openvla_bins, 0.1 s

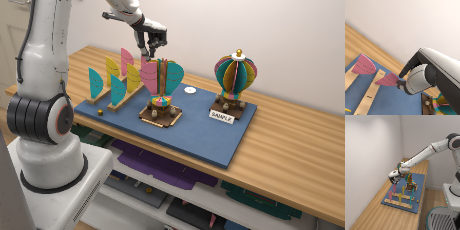R -96 -257 1320, 8 79 61, 51 -56 65, 0, tips 22 51 176, 23 82 179, 9 61 105, -14 57 94, -30 55 84. Base. Camera 1613, 5 -81 -59

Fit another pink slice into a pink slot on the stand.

128 131 130 128 128 128 0 128 130 128 128 126 128 128 128 128 128 128 128 128 128 128 128 128 128
